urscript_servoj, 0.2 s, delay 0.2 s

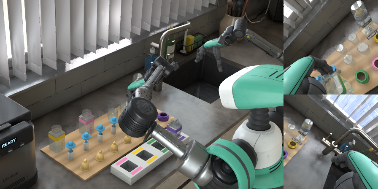R joints 137 81 -95 112 -91 87 -149, 463 -347 254, 0 0 -100, 100 0 0, 96, tips 15 -12 123, 21 106 124, 4 106 125, -13 107 122, -28 104 102. L joints 126 24 -100 95 84 -84 69, 527 20 174, -9 10 -99, -100 -1 9, 43, tips 15 -17 124, 24 -74 125, 6 -74 125, -10 -42 56, -22 -42 51. Torso joints 231. Base. Camera -423 1208 1131, 53 -67 -51, -76 -65 7
servoj([2.3897, 1.4093, -1.6554, 1.9471, -1.5873, 1.5179, -2.6052]) # right
rq_move(0) # right
set_thumb([0.015, -0.012, 0.123]) # right
set_index([0.021, 0.106, 0.124]) # right
set_middle([0.004, 0.106, 0.125]) # right
set_ring([-0.013, 0.107, 0.122]) # right
set_little([-0.028, 0.104, 0.102]) # right
servoj([2.2061, 0.4105, -1.7440, 1.6573, 1.4659, -1.4644, 1.2108]) # left
rq_move(142) # left
set_thumb([0.015, -0.017, 0.124]) # left
set_index([0.024, -0.074, 0.125]) # left
set_middle([0.006, -0.074, 0.125]) # left
set_ring([-0.010, -0.042, 0.056]) # left
set_little([-0.022, -0.042, 0.051]) # left
set_torso([0.231])
set_base([0.000, 0.000, 0.0000])

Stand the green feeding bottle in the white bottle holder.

servoj([2.3904, 1.4078, -1.6548, 1.9459, -1.5874, 1.5186, -2.6052]) # right
servoj([2.2402, 0.3949, -1.7275, 1.8904, 1.5339, -1.5584, 1.4172]) # left
rq_move(181) # left
set_thumb([0.017, -0.038, 0.120]) # left
set_index([0.023, -0.063, 0.123]) # left
set_middle([0.006, -0.063, 0.122]) # left
set_ring([-0.011, -0.043, 0.056]) # left
set_base([0.000, 0.000, 0.0001])
